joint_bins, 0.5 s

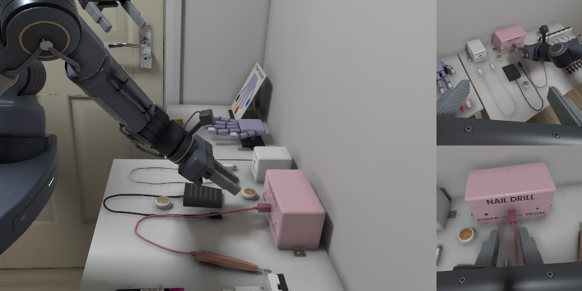R joints -16 52 13 103 54 -42 122, 595 5 100, 80 8 -60, 9 -100 0, 28. L joints 1 -38 -9 123 14 54 132, 314 251 366, 68 -41 -61, -46 -88 7, 110. Torso joints 490. Camera 564 -756 572, -1 89 -45, 100 4 6

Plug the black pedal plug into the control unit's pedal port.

113 131 138 171 126 85 170 58 128 128 128 128 128 128 128 255 128
